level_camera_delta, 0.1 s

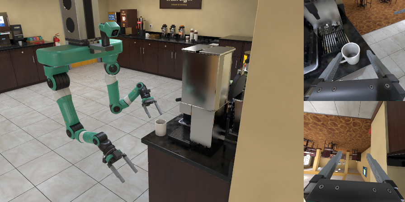R -124 797 940, 65 54 -54, 64 0 77, 80. L 13 726 1479, 41 59 -70, -86 0 -51, 80. Base. Camera 862, 0 39 92, 100 1 0

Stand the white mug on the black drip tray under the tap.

R500500501500500500500 L500500501500500500500 B514481500
